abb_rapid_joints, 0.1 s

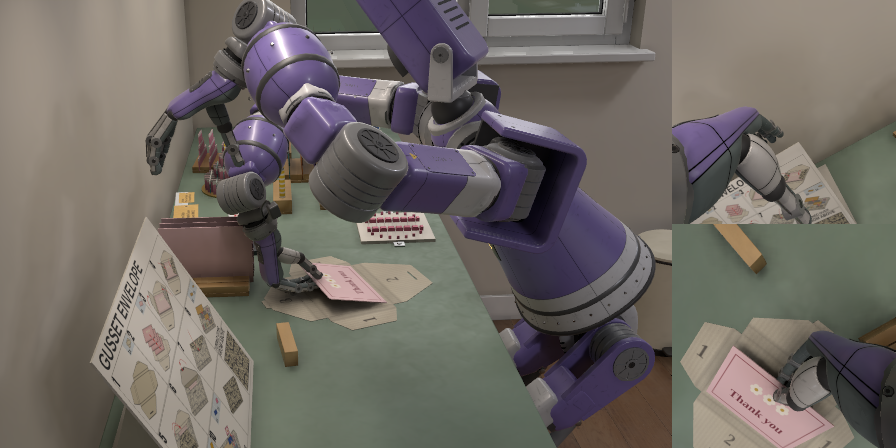R joints 130 36 -120 107 113 -76 43, 337 -122 33, -86 -21 -46, 42 24 -88, 0, tips 15 39 124, 21 55 125, 4 53 125, -12 51 122. L joints 140 39 -68 105 77 -102 62, 529 119 354, 0 0 -100, -100 0 0, 96, tips 15 12 123, 21 -106 124, 4 -106 125, -12 -107 122. Torso joints 319. Base. Camera 478 1321 730, -12 -92 -37, -99 13 -1
T_ROB_R: MoveAbsJ [130.4,35.9,-119.7,107.2,112.5,-75.7,43.0], vmax, fine, tool0;
T_ROB_R: g_MoveTo 0.1;
T_ROB_R: Set_thumb [15.2,38.7,124.3];
T_ROB_R: Set_index [21.3,54.7,125.3];
T_ROB_R: Set_middle [3.7,53.0,124.8];
T_ROB_R: Set_ring [-12.3,51.2,122.0];
T_ROB_L: MoveAbsJ [140.2,39.1,-68.0,105.1,76.9,-102.3,61.5], vmax, fine, tool0;
T_ROB_L: g_MoveTo 96.0;
T_ROB_L: Set_thumb [15.1,12.0,123.1];
T_ROB_L: Set_index [21.1,-105.7,124.2];
T_ROB_L: Set_middle [4.0,-106.2,125.3];
T_ROB_L: Set_ring [-12.5,-106.9,121.6];
Set_torso [318.8];
Set_base [0.0,0.0,0.0];

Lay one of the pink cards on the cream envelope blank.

T_ROB_R: MoveAbsJ [130.7,35.9,-119.5,107.3,112.5,-75.9,43.1], vmax, fine, tool0;
T_ROB_R: g_MoveTo 3.8;
T_ROB_R: Set_thumb [15.2,37.4,124.2];
T_ROB_R: Set_index [21.4,56.1,125.1];
T_ROB_R: Set_middle [3.7,56.0,124.8];
T_ROB_R: Set_ring [-12.3,54.2,122.0];
Set_base [-0.1,0.0,0.0];
